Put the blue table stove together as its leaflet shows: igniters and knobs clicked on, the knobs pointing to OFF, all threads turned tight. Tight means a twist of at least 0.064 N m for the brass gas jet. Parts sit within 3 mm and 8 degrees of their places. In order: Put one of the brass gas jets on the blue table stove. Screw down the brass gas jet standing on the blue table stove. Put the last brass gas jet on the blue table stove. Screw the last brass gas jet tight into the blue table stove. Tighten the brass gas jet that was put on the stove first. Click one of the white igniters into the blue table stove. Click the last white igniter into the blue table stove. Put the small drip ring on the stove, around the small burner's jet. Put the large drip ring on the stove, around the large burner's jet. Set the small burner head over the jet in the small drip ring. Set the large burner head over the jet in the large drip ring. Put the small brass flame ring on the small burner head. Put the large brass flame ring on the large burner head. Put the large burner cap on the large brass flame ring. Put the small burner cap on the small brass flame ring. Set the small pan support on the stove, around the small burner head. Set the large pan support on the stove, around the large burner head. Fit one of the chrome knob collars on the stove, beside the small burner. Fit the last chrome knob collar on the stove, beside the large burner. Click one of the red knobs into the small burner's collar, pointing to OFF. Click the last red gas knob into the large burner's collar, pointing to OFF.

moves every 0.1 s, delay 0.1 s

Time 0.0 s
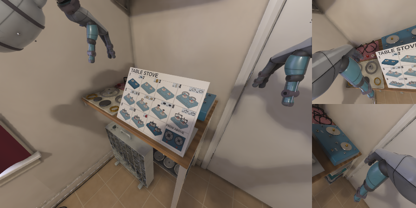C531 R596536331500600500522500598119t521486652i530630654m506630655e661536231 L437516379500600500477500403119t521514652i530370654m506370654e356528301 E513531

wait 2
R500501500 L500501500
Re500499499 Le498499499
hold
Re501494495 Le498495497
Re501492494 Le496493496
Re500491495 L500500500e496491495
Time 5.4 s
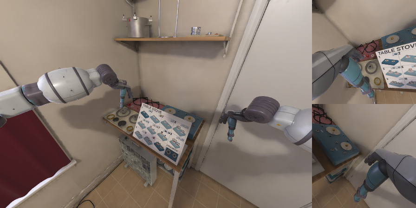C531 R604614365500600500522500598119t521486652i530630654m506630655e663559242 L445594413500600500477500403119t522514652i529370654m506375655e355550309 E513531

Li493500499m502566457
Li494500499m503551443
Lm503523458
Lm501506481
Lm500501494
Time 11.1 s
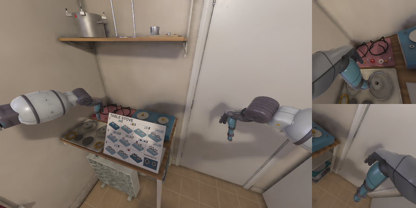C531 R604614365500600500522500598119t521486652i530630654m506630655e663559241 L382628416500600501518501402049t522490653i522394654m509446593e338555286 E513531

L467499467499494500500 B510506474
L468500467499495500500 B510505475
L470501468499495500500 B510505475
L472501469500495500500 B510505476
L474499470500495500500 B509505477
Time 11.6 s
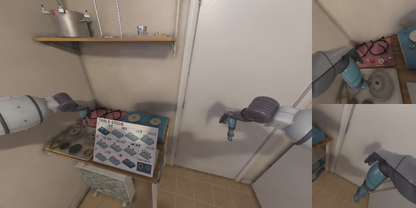C531 R604614365500600500522500598119t521486652i530630654m506630655e664559241 L367628399500600501527501404049t522490653i522394654m509446593e331549268 E513531

L475500469499496500500 B509504478
L477500470499496500500 B508504479
L478500471500496500500e494493471 B508504479
L480500473500496500500 B508504481
L481499475500496499500 B507504482
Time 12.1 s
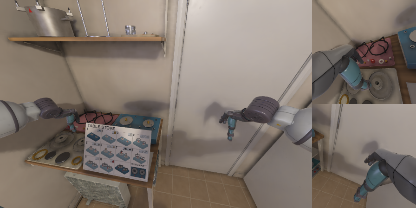C531 R604614365500600500522500598119t521486652i530630654m506630655e663559242 L355628384499600501534501406049t522490653i522394654m509446593e328544253 E513531

L483500477499497500500 B507504484
L484501478499497500500 B506503485
L486500480 B505502486
L489500483500498500500 B504502488
L491499485500498500500 B504502489
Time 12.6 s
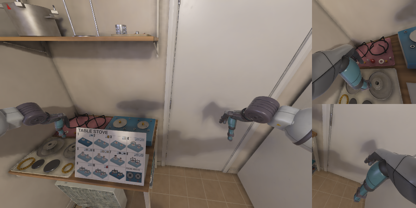C531 R604614365500600500522500598119t521486652i530630654m506630655e664559242 L347628373499600501539501408049t522490653i522394654m509446593e327541242 E513531

L491500486500498500500 B504502491
L493501489 B503502493
L495501492500499500500 B502502495
L496500495 B502501496
L498499497500499500500
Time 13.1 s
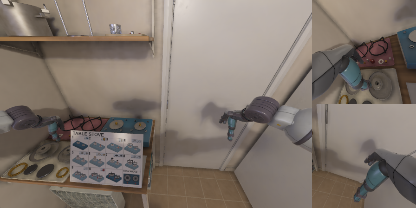C531 R604614365500600500522500598119t521486652i530630654m506630655e663559242 L343628367499600501541501409049t522490653i522394654m509446593e326539236 E513531

hold
L500500500
hold
hold
L500500500
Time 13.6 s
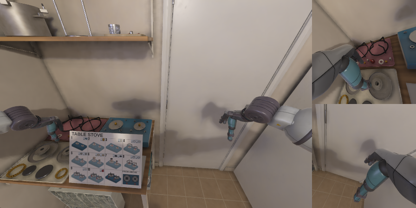C531 R604614365500600500522500598119t521486652i530630654m506630655e663559242 L343628367499600501542501409049t522490653i522394654m509446593e326538236 E513531

hold
hold
hold
E509503
E532511
E565522
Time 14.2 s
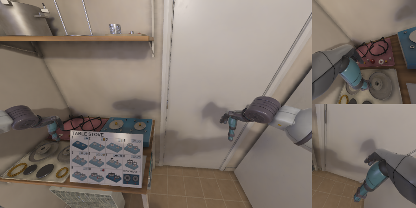C532 R608613362500600500525500597119t521486652i530630654m506630655e664559237 L347627371499600501539501408049t522490653i522394654m509446593e327538241 E515532

E594532
E607536
E598533
E569523
hold
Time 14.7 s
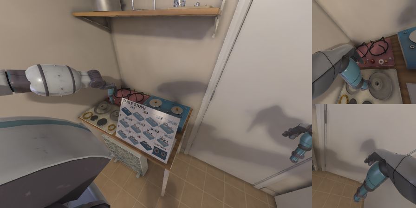C541 R657610300500600500566500575119t521486652i530630654m506630655e651555163 L429624426500600501493501400049t522490653i522394654m509446593e352534318 E542541

hold
hold
hold
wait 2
L499504506500499500500t500498500i500502500
L498508513500498500500t500495500i500505500
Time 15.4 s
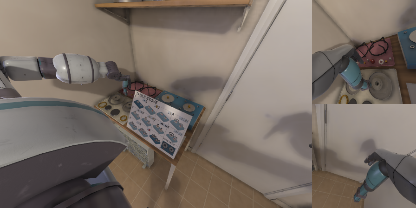C542 R661610291500600500570500571119t521486652i530630654m506630655e647555155 L440623430500600501488501401049t522490653i522394654m509446593e357534327 E545542

L497513520500497500500t500492500i500508500
L497514525500496500500t500490500i500510500
L497516528500495500500t499489500i500511500
L496517530500494500500t499490500i500511500
L496518531500494500500t500491500i501511500
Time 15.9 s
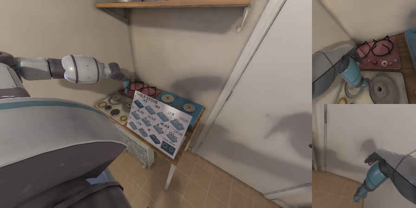C542 R661610291500600500570500571119t521486652i530630654m506630655e647555155 L438629439500600500494500400032t522478653i522406655m509446593e361537333 E545542

L496518531501493500500t500491500i501510500
L495519531501493500500t500491500i500505500
L495519531501493500500t500497500i500504500
L496518531500493500500t500497500
L496518530500494500500t501494498i501508498m500500499
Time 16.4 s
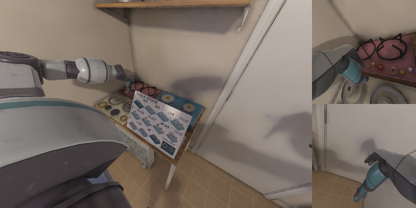C542 R661610291500600500570500571119t521486652i530630654m506630655e647555155 L436640457501600500506500400013t521466653i523419655m509446593e372544346 E545542

L496517528501494500500t500499500i500501500m499500500
L496516525501495500500t500497500i500502500m499500500
L497513521501496501500t500491498i501508498m500500497
L497511518501497501500t500499500i500501500m501500500
L498508515501498500500t500504501i499496501
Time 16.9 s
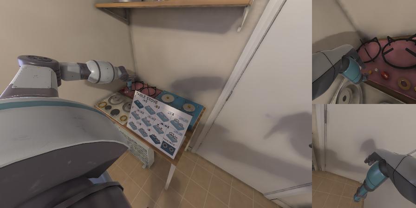C542 R661610291500600500570500571119t521486652i530630654m506630655e647555155 L434647469501600499515499401005t522460653i524425654m508446592e380549353 E545542

L498506512501498500500m500500502
L499503506
L500502502t500501500
L500500500500500500500i500499500
hold
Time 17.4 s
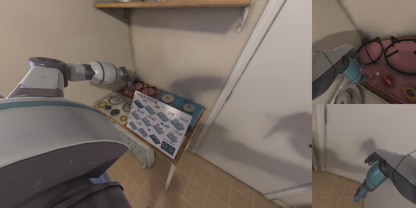C542 R661610291500600500570500571119t521486652i530630654m506630655e647555155 L433650474501600500517500402010t521464653i523421655m508446593e383551356 E545542

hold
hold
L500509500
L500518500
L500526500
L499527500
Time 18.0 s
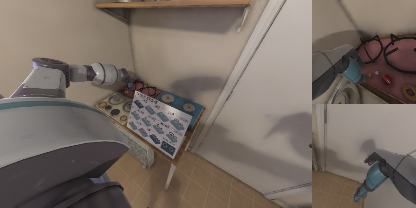C542 R661610291500600500570500571119t521486652i530630654m506630655e647555155 L433654474501600500517500402010t521464653i523420655m508446593e385552356 E545542

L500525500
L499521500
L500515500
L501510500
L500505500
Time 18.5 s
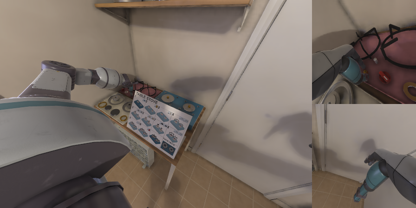C542 R661609291500600500570500571119t521486652i530630654m506630655e647555155 L433665474501600500517500401010t521464653i523420655m508446593e388556358 E545542

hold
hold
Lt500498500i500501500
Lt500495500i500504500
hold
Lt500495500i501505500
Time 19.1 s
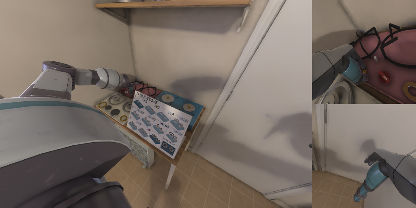C542 R661610291500600500570500571119t521486652i530630654m506630655e647555155 L433665474501600500517500402008t522462653i523421655m508446593e389556359 E545542

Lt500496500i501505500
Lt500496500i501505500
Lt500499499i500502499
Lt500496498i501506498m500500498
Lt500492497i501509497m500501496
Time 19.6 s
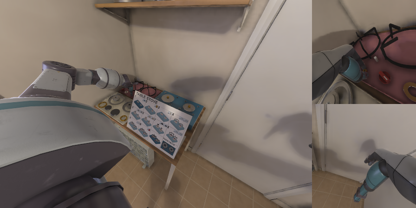C542 R661610291500600500570500571119t521486652i530630654m506630655e647555155 L433665474501600500517500402002t522457653i524425655m508446593e388556359 E545542

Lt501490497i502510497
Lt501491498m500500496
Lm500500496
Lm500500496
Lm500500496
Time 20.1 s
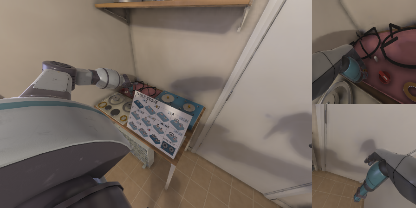C542 R661610291500600500570500571119t521486652i530630654m506630655e647555155 L433665474501600500517500402000t521456653i525426655m509446586e388556359 E545542

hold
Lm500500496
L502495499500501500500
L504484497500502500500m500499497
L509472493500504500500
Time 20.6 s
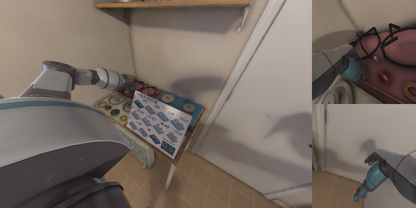C542 R661610291500600500570500571119t521486652i530630654m506630655e647555155 L433664474501600500517500401000t521456653i525426655m509446581e387555358 E545542

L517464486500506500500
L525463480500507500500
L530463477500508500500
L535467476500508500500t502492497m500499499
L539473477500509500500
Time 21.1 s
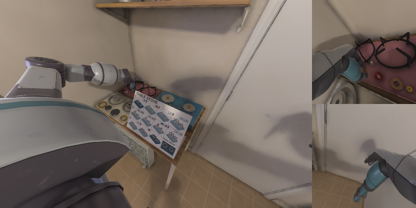C542 R661609291500600500570500571119t521486652i530630654m506630655e647555155 L444647465501600502506502400000t521456653i525426655m509445580e380549353 E545542

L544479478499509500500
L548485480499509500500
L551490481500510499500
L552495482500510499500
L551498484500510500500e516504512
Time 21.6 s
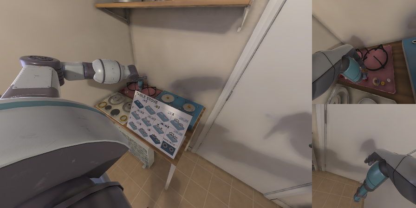C542 R661610291500600500570500571119t521486652i530630654m506630655e647555155 L465638456501600502491502400000t522456652i525426655m509444579e381549354 E545542

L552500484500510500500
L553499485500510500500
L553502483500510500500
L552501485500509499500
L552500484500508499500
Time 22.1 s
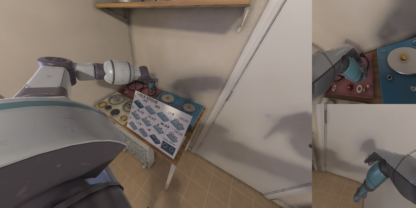C542 R661610291500600500570500571119t521486652i530630654m506630655e647555155 L491638448501600502474503403000t522456652i525426655m509444579e390552360 E545542

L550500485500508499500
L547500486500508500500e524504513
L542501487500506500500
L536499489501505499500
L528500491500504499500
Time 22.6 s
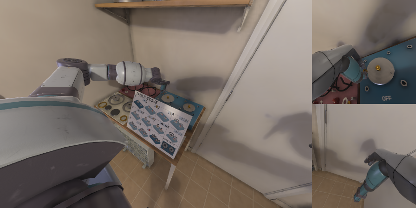C542 R661610291500600500570500571119t521486652i530630654m506630655e647555155 L515638441502600502462503408000t522456652i525426655m509444579e403555367 E545542

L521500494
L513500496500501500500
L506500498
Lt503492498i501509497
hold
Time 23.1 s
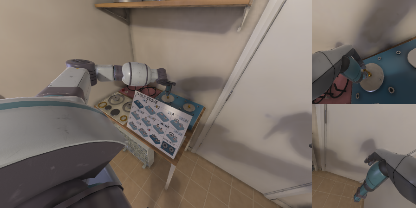C542 R661610291500600500570500571119t521486652i530630654m506630655e647555155 L525638438502600503458503409000t522456652i525426655m509444579e408557370 E545542

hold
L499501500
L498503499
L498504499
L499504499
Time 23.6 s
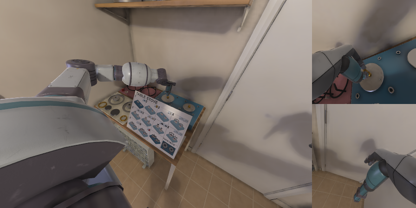C542 R661610291500600500570500571119t521486652i530630654m506630655e647555155 L525638437502600503458503409001t523456653i524427654m509444579e408558369 E545542

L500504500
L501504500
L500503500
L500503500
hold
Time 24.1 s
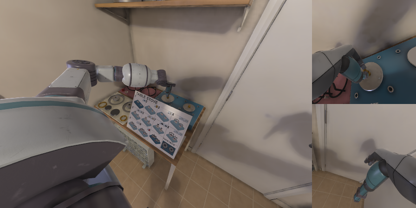C542 R661610291500600500570500571119t521486652i530630654m506630655e647555155 L525640437502600503458503409001t523456653i524427654m509444579e408558369 E545542

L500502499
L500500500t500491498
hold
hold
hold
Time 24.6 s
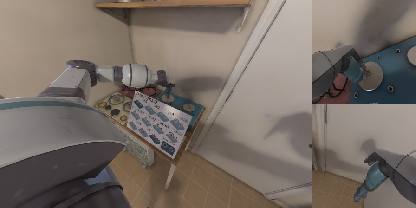C542 R661610291500600500570500571119t521486652i530630654m506630655e647555155 L525640437502600503458503409001t522457653i525427654m509444579e408558370 E545542

hold
hold
L500500500t501494498i501505498
Lt500499500i500501500
Lt500501500i500499500
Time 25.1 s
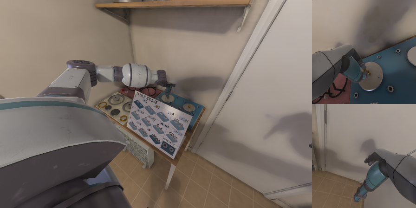C542 R661610291500600500570500571119t521486652i530630654m506630655e647555155 L525640437502600503458503409001t522457653i525427654m509444579e408558370 E545542

hold
Lt500501500i500499500
Lt500501500
Lt500503500i499497500
hold
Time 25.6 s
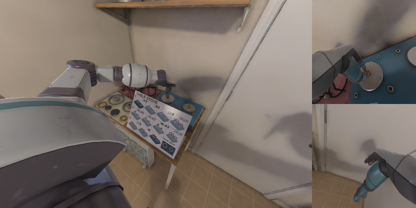C542 R661610291500600500570500571119t521486652i530630654m506630655e647555155 L525640437502600503458503409005t522459653i524424655m509444579e408558370 E545542

Li500499500m500500501
Lt500502500i500499500m500499504
L500502502m500502508
L499507508498500501500i499499500m500502510
L498510513497500502500m500501507
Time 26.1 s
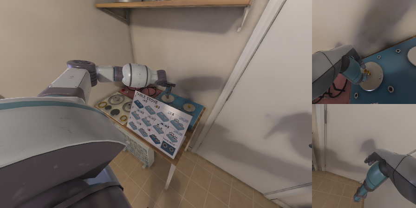C542 R661610291500600500570500571119t521486652i530630654m506630655e647555155 L525641438502600502458503409008t522462653i524422655m509445585e408558370 E545542

L500507515m500499504
L503502514t500499500m500500503
L505500512
L507500510
L510500507t503495499
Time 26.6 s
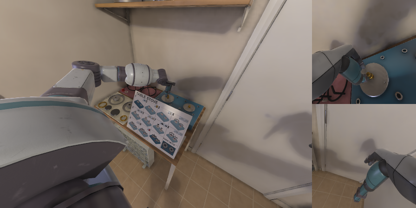C542 R661609291500600500570500571119t521486652i530630654m506630655e647555155 L525643445500600500458500409012t519466654i523421655m509446592e414560372 E545542

L512500503t504495499
L513500499t505494499
L513500495t507496499
L512500490t509499500
L509501487t509504501
